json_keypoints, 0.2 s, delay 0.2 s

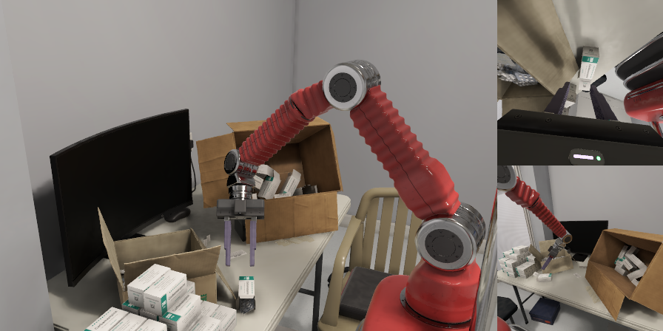R 511 53 856, -26 56 -79, -92 -40 1, 52. Camera 47 1011 1490, 40 -86 -32, -91 -42 0
{"arm": {"points": [541.7, -14.7, 949.9, 543.9, 67.3, 855.2, 478.0, 38.7, 856.1]}}

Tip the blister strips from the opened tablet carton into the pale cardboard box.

{"arm": {"points": [527.0, -18.9, 903.4, 527.8, 63.1, 808.7, 462.5, 33.3, 809.6]}}
